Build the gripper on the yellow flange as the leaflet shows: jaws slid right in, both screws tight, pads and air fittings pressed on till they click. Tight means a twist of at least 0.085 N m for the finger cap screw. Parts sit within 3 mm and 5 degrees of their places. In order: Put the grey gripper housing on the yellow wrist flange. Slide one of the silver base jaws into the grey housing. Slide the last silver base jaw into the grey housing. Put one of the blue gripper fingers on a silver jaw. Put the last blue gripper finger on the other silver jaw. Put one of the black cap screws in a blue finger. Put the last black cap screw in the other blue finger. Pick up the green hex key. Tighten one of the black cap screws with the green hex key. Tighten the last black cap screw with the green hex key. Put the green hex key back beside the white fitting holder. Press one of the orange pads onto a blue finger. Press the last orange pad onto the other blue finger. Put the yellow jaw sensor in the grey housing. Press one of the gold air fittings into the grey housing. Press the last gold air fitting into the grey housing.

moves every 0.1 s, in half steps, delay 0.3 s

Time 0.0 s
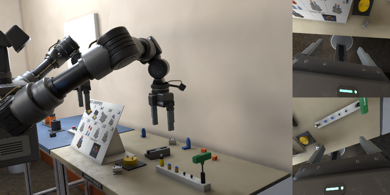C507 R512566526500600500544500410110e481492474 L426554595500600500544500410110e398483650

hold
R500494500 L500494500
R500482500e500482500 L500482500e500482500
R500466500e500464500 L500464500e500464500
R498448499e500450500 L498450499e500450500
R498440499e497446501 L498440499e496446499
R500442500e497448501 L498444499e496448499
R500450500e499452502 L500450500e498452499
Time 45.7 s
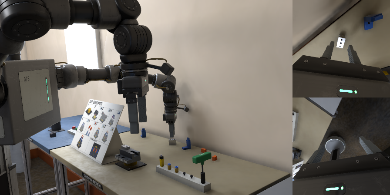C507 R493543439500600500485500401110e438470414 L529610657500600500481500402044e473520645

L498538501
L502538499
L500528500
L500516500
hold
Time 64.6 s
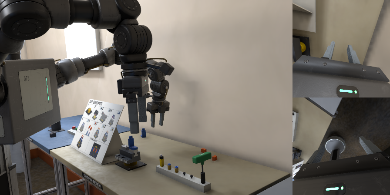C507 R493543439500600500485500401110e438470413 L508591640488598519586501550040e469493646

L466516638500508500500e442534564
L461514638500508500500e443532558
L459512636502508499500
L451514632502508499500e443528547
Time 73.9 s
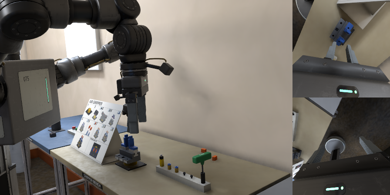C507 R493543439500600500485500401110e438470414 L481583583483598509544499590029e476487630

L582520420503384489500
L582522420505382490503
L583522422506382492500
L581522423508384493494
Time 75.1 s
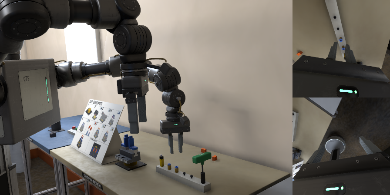C507 R493543439500600500485500401110e438470414 L526598540499600499402499479025e487508583

L503516495
L503510495
L501506497500500500500
hold
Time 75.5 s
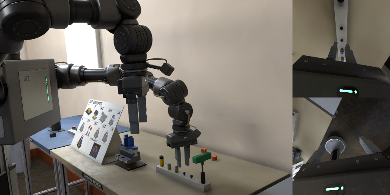C507 R493543439500600500485500401110e438470414 L530608535500600500406500465025e485518572

hold
hold
hold
L498508501
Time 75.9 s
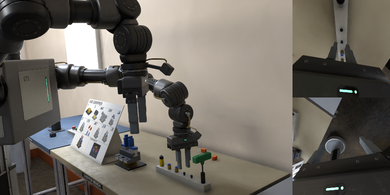C507 R493543439500600500485500401110e438470414 L530610535500600500406500465025e485519571

L498518501
L498528501
L500528500
L500522500
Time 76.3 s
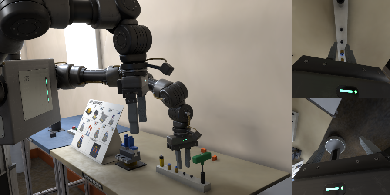C507 R493543439500600500485500401110e438470414 L530610535500600500406500465025e485519571

L500514500500500500475
hold
hold
hold
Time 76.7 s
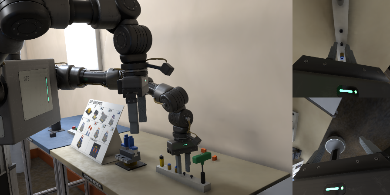C507 R493543439500600500485500401110e438470414 L530615535500600500406500465025e484523570

hold
hold
hold
L500494500
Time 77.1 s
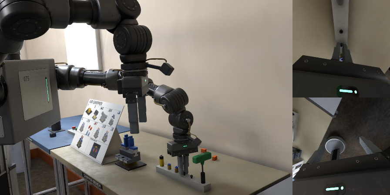C507 R493543439500600500485500401110e438470414 L530616535500600500406500465009e484524569

L500486500
L500474500
L499464503
L493446517
L484430536500498500500
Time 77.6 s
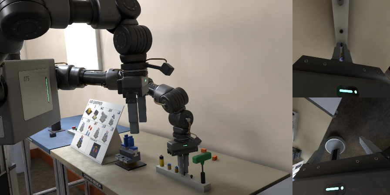C507 R493543439500600500485500401110e438470414 L530615535500600500406500465009e484523570

L470422572500494500500e517428616
L458426601501490502500e509420642
L446438624499488503500e498426654
L441448627499488503500e485444653
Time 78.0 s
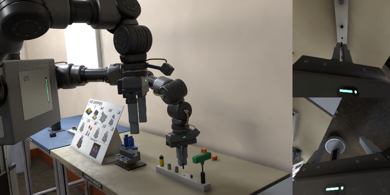C507 R493543439500600500485500401110e438470414 L529605537501600500407501464009e486516577

L432454624501488502500e473444642
L422454619501488502500e462448635
L409456612501488502500e454456629
L400456602501488502500e446454622
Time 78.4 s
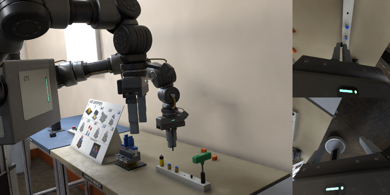C507 R493543439500600500485500401110e438470414 L520593558501600500409501458009e486502604

L390458591501488502500e441452606
L381460583501488504500e437458599
L374466573501488504500e437474593
L372478567501490504500e438488584
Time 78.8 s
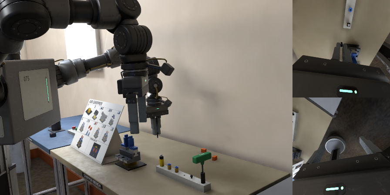C507 R493543439500600500485500401110e438470413 L504584579501600500413501451009e478493630

L380512558501490502500e451512572
L395548547501490502500e472532551
L433572527
L471576509
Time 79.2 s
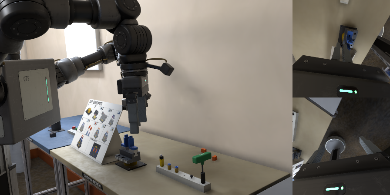C507 R493543439500600500485500401110e438470414 L482578593501600500417501445009e466487648

L499558496501498502500
L506536494
L505518494
L503510495
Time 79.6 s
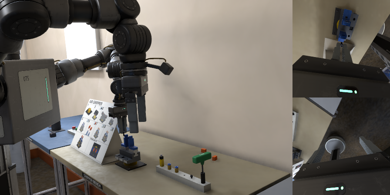C507 R493543439500600500485500401110e438470414 L468589599500600500419500441009e464495654

hold
hold
L500500500
hold
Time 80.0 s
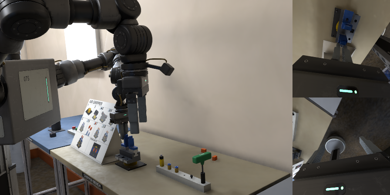C507 R493543439500600500485500401110e438470414 L469594598500600501419500441009e466499652

hold
hold
hold
hold
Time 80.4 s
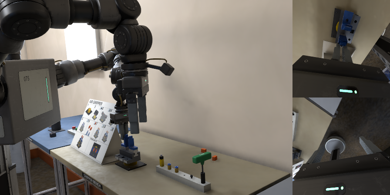C507 R493543439500600500485500401110e438470414 L469594598500600500419500441009e466499652

L500502500
L498506501499500503500
L498508501
L498510501
L500512500
L500512500
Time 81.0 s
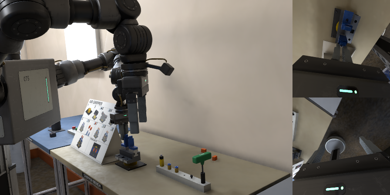C507 R493543439500600500485500401110e438470414 L469595598500600500419500441009e466499652

L500510500
L500510500
L500512500
L500512500
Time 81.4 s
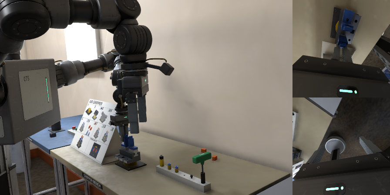C507 R493543439500600500485500401110e438470414 L469597598499600500419499441009e466501652

L500508500
hold
L500504500
hold
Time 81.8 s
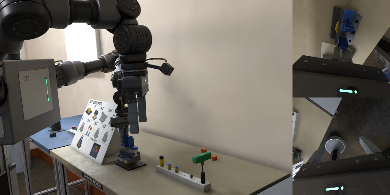C507 R493543439500600500485500401110e438470414 L469599598499600500419499441009e467503652

hold
L500502500
L500502500500500500514
L500502500500500500510
hold
L498500501
L498496501
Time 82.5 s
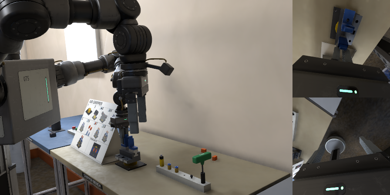C507 R493543439500600500485500401110e438470414 L469599598499600500419499441009e467503652

L498488501
L500476500
L500458500
L500442500500500500507
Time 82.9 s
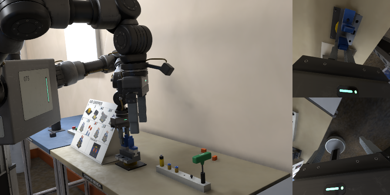C507 R493543439500600500485500401110e438470414 L469599598499600500419499441019e467503652

L498426494e485442498
L497416484500500500515
L496408461
L491410438500500500520
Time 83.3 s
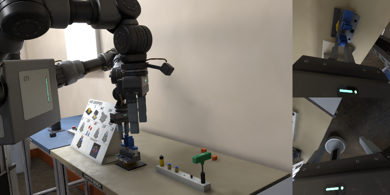C507 R493543439500600500485500401110e438470414 L469592598499600500419499441019e465498653

L487424412
L486444395502500499504e537434396
L485464385e542444378
L485480390e538460379
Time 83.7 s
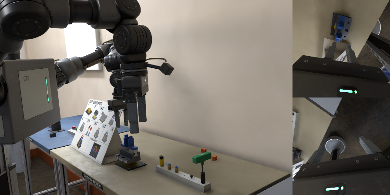C507 R493543439500600500485500401110e438470413 L468576592500600499419499441038e464485649

L487498412e532484406
L490514442e526502435
L496516472
L500510492498500501504
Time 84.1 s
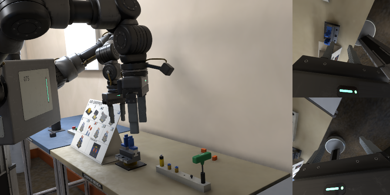C507 R493543439500600500485500401110e438470414 L465567572500600501419501441042e471474627

L500502500
hold
L498498501500502500497
hold
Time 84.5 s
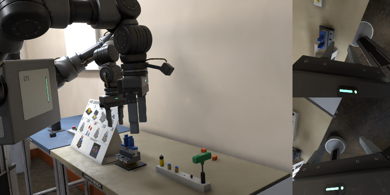C507 R493543439500600500485500401110e438470414 L464570564500600501419500441042e475474618

L500500500500500500500
hold
hold
hold
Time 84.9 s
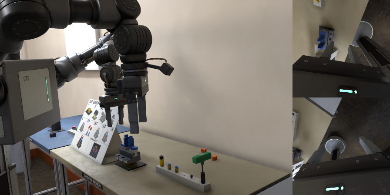C507 R493543439500600500485500401110e438470413 L464569564500600500419500441043e475475619

hold
B500500505
B500500513
B500500524
R501498504 B500500534
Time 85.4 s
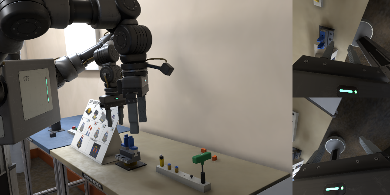C507 R493543439500600500485500401110e438470413 L464570564500600500419500441043e475475619

L499500504 B500500544
R501498504 B500500552
R501500504 B500500560
B500500567
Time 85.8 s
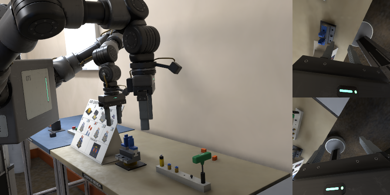C507 R500543448500600500492500400110e445470418 L461570571500600500424500435043e469475625

B500500573
B500500577
L498500502 B500500582
R498498502 B500500584
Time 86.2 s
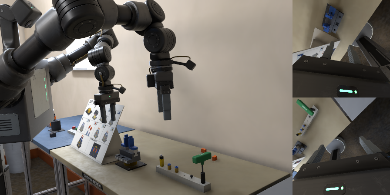C507 R513543474500600500510500401110e463470433 L453569587500600500437500423043e452475641

B500500586
B500500585
B500500584
B500500583
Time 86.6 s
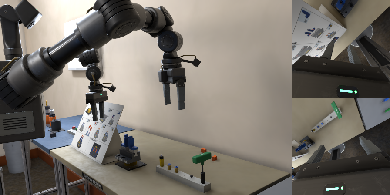C507 R523543510500600500533500406110e483470458 L438570607500600500456500410043e425475658

B500500579
B500500574
B500500568
R501500498 B500500562
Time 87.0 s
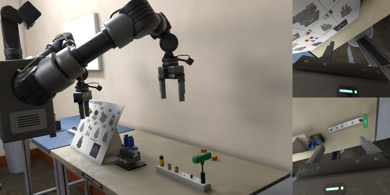C507 R523543549500600500555500416110e498470489 L418570622500600500479500402043e393475669

B500500554
B500500546
R501500496 B500500537
L503500500 B500500527
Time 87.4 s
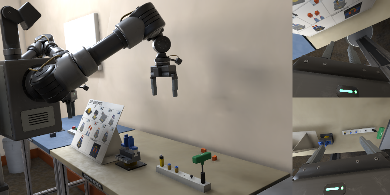C507 R517543578500600500570500428110e504470516 L400570630500600500498500400043e365475672

B500500517
R504500495 L504498498
R503500497 L503498497
hold
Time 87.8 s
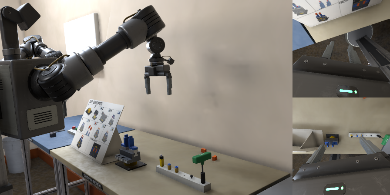C507 R512543593500600500576500435110e505470531 L390570633500600500508500400043e350475671

hold
hold
hold
R504510490500478500496e498490487
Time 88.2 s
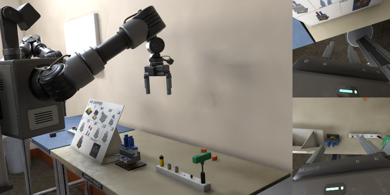C507 R512543593500600500577500436110e505470533 L390569633500600500509500400043e348475670

R508520475500452500489e496478475
R515534459500420500500e500480460
R518544446500396500487e510492453
R520552441500382500500e517506448
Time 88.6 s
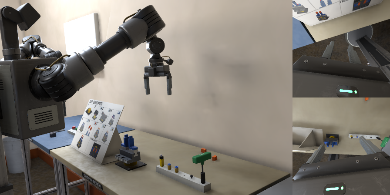C507 R512544592500600500582500442110e505469532 L390570633500600500509500400043e348475670

R522554439500376500493e521512446
R520554441500376500500e528530447
R520554438500374500492
R520556438500374500500e532548446
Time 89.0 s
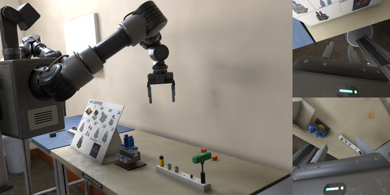C507 R516553583500600500600500506084e506467524 L390569633500600500509500400043e348475670

R520556438500376500492
R522556439500376500500e526548446
R522556439500374500492e521544446
R520556438500374500500e518546446
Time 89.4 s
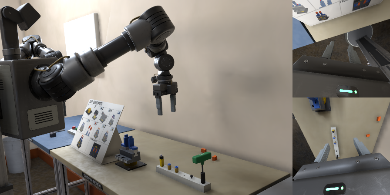C507 R520563571500600500564500577069e511473514 L390569633500600500509500400043e348475670

R520558438500374500492e517550445
R522558436500374500500e515550444
R522558436500374500493e514556443
R523558438501376499500
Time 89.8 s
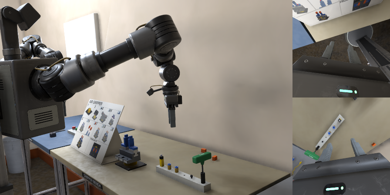C507 R524574560499600500488500599053e516482504 L390569633500600500509500400043e348475670

R522560436501376499492e505552446
R522562436500374500500e504552445
R523564435500374500492e501556445
R524568433500374500500e498560445
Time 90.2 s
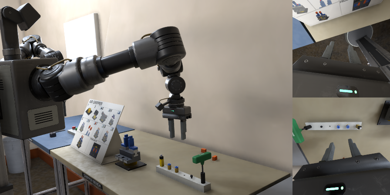C507 R528585548500600500419500559038e518492493 L390569633500600500509500400043e348475670

R524570433501380499497e494556447
R521566441500402500500e494554455
R516558452500428500500e495542463
R511542470500460500500e496532480
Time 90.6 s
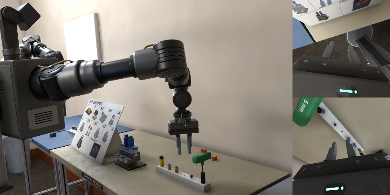C507 R532598535500600500402499481025e518502483 L390569633500600500509500400043e348475670

R506528484
R502514494
R501506496
hold
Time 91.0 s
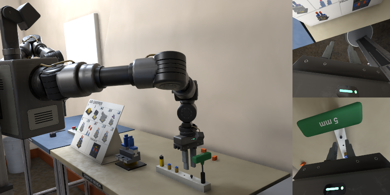C507 R535608527499600500418499442025e518511476 L390570633500600500509500400043e348475670

hold
hold
hold
hold
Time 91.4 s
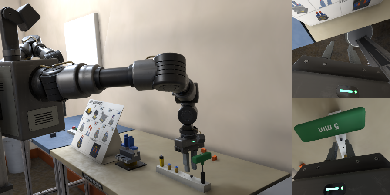C507 R536609526500600500418500442025e517512476 L390569633500600500509500400043e348475670

hold
R499500501
hold
R499500501
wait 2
R497508500
R497518500
R497526500
R499528499
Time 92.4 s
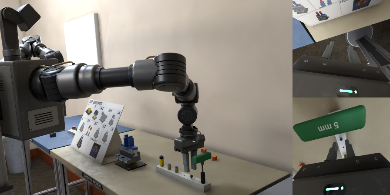C507 R536609526500600500418500442025e517512476 L390569633500600500509500400043e348475670

R499522499
R500514500501498499475
hold
hold
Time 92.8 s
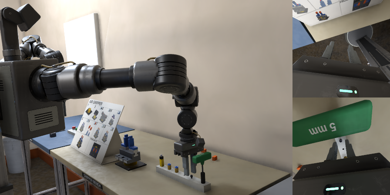C507 R535614526500600500418499442025e518514477 L390569633500600500509500400043e348475670

hold
hold
hold
R500498500
